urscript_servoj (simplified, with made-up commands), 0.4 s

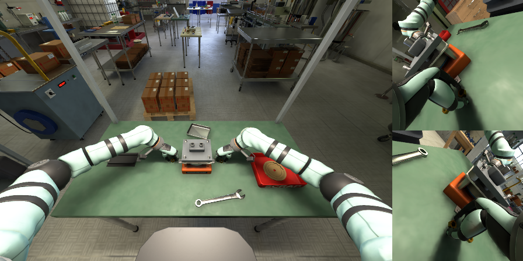R joints 43 43 -48 87 105 -71 -32, 462 -128 12, 0 0 -100, 7 100 0, 13, tips 13 21 105, 13 57 105, 5 37 62. L joints 51 45 -60 84 114 -65 -40, 465 122 12, -1 0 -100, 2 100 0, 13, tips 13 -21 104, 13 -57 105, 5 -37 63. Torso joints 290. Base. Head 0 42. Camera 117 0 599, 69 0 -73, 0 -100 0
right: servoj([0.7579, 0.7468, -0.8462, 1.5241, 1.8289, -1.2438, -0.5548])
right: rq_move(213)
right: set_thumb([0.013, 0.021, 0.105])
right: set_index([0.013, 0.057, 0.105])
right: set_middle([0.005, 0.037, 0.062])
left: servoj([0.8983, 0.7888, -1.0509, 1.4642, 1.9892, -1.1339, -0.7067])
left: rq_move(213)
left: set_thumb([0.013, -0.021, 0.104])
left: set_index([0.013, -0.057, 0.105])
left: set_middle([0.005, -0.037, 0.063])
set_torso([0.290])
set_base([0.000, 0.000, 0.0000])
set_head([0.0006, 0.7335])

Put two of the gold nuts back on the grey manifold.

right: servoj([0.7579, 0.7455, -0.8475, 1.5209, 1.8281, -1.2447, -0.5563])
right: rq_move(239)
right: set_thumb([0.013, 0.026, 0.104])
right: set_index([0.013, 0.053, 0.105])
left: servoj([0.8975, 0.7870, -1.0516, 1.4621, 1.9868, -1.1320, -0.7068])
left: rq_move(242)
left: set_thumb([0.013, -0.028, 0.104])
left: set_index([0.014, -0.051, 0.105])
set_base([0.000, 0.000, -0.0001])
